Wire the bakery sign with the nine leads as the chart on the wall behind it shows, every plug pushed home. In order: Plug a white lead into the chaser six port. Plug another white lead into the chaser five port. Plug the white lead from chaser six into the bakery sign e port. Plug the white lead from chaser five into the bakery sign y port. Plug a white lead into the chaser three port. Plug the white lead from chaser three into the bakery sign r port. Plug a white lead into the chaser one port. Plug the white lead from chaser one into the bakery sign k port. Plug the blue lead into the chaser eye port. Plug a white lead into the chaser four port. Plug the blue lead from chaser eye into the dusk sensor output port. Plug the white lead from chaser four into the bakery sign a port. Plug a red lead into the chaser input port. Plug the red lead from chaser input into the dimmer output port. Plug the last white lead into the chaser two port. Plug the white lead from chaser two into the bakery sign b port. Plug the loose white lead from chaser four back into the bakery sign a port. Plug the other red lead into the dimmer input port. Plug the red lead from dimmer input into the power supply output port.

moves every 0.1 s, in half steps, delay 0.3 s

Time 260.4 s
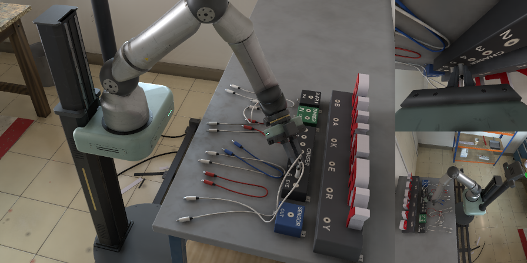C540 R568721473536567435588499548011e503604496

R500498500500500500512
hold
hold
R497492505
R493476512
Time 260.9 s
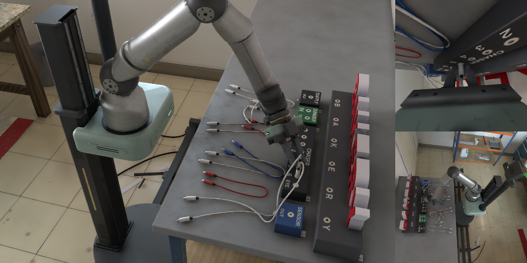C540 R568721473536567435588499548023e503604496

R485458529505496503500
R474448547513494509500
R463450546518492513507
R459466531523488516500
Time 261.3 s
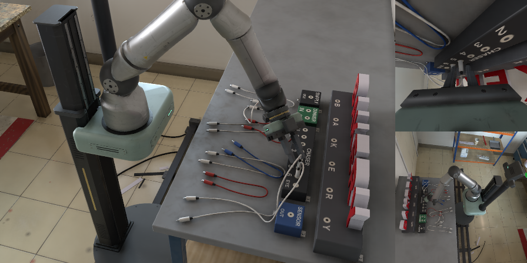C540 R567717475536568436588499548023e501602497

R457482510528486517500
R454498492528486519500
R453506480526486519500
R454508476526486519500e455492453
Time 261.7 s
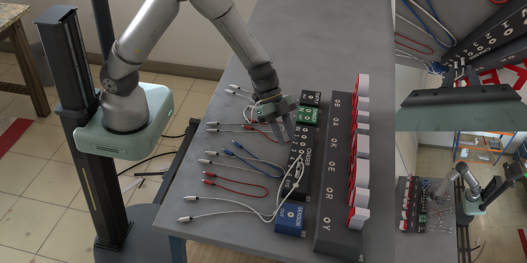C540 R559708483533580450584500555030e488591499

R454506476526488519500
R454506476525488522500
R454504476525486522500
R452504476525486522500
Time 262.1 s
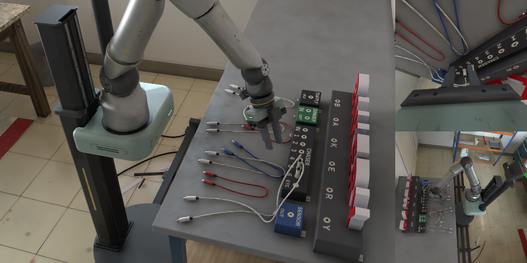C540 R549709479525592470577500563030e477586492

R450504477523486522500
R452504476522484525500
R451504475522486525500
R449504475522486525500
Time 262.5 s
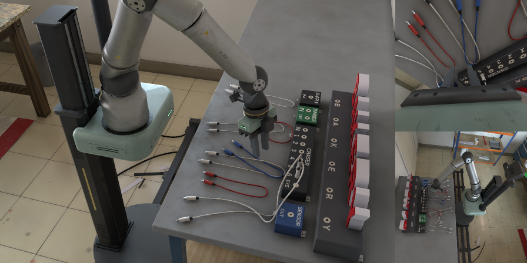C540 R539709475513598487572500570030e468588479

R450502477522486525500e484532444
R450502477520486526500e488532449
R449504473518486528500
R449506473518486528500
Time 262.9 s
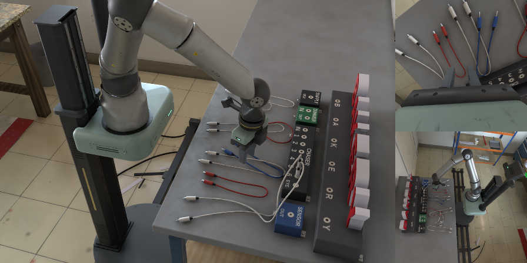C540 R527710469493600506563500578030e463593467

R446510472518486528500
R443514469516486527500
R441522467515486529500
R438528464515486529500e509546460
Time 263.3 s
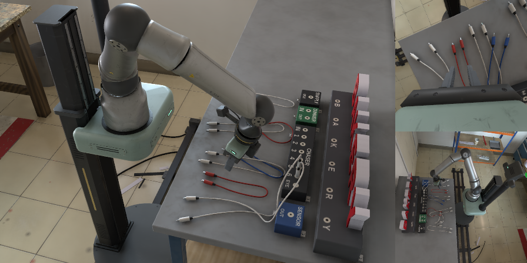C540 R516711463471594519554500584030e461600457

R438532464515486529500e509548460
R436534464512488528500e511548466
R447530469509490524500
R462522478507492517500
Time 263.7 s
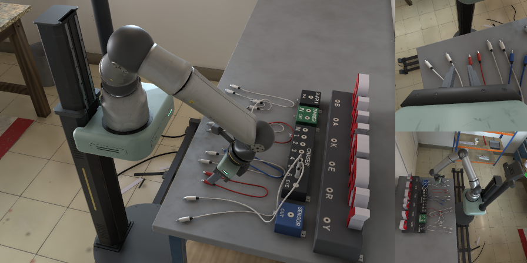C540 R502716456450583525545499590030e462608449

R479514485503494512500
R490506493502496506500
R495502497501498502500
hold
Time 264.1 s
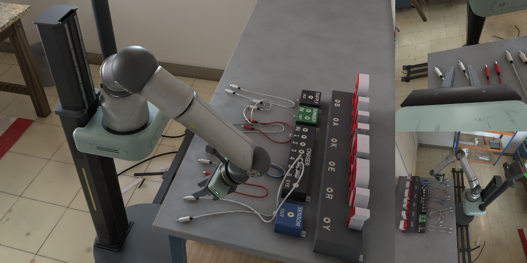C540 R492722450436572527538500592030e464617443

hold
hold
hold
hold
R501500502
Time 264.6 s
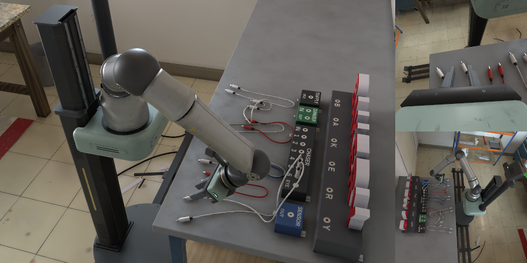C540 R491722449434571526537500593030e465618442

hold
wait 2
R499502502500494500491
R497506505500486500500
R494508508500478500500
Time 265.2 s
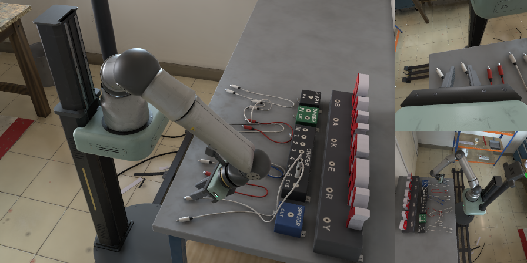C540 R491722449434571526537500593030e465618442

R492510509500472500500
R493510510500468500500
R493510510500468500500e514500506
R494516508500474500500
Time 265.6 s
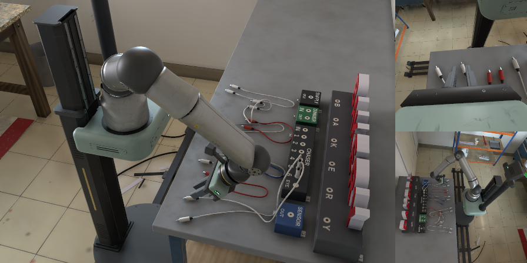C540 R490724451432571518525500597021e467618443

R493524506500482500500
R495530504500490500500
R496528499
R498520499
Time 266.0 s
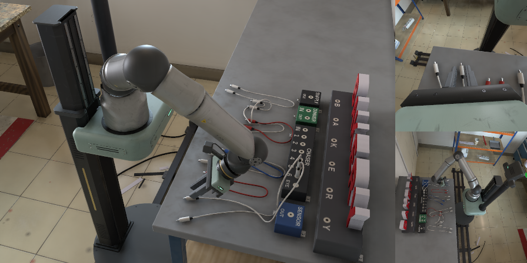C540 R489727453429571503504500600021e470617444

R500510500
R500504500
hold
hold
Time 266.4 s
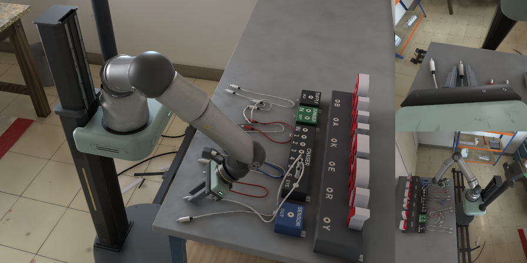C540 R488732453429571501501500600021e472621443

R500500500500500500479
hold
hold
hold
